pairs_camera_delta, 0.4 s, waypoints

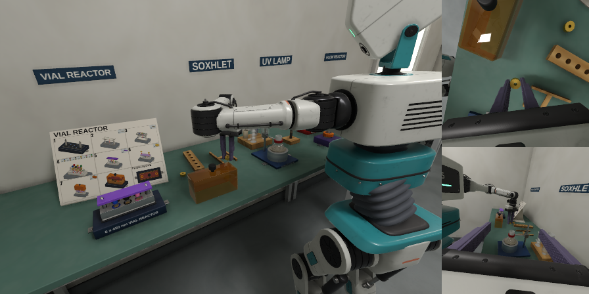R 530 -213 1026, -95 22 -21, -28 -40 87, 128. L 32 46 947, 5 91 41, -87 -17 47, 26. Base. Camera 1331, -5 -91 -41

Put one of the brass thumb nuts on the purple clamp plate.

R: position x=+0 y=+0 z=+0 | L: position x=-116 y=+12 z=-95 rotation rx=-1.7 ry=-21.6 rz=-9.8 grip=-8 | base forward=+0 left=+0 turn_left=+0.0
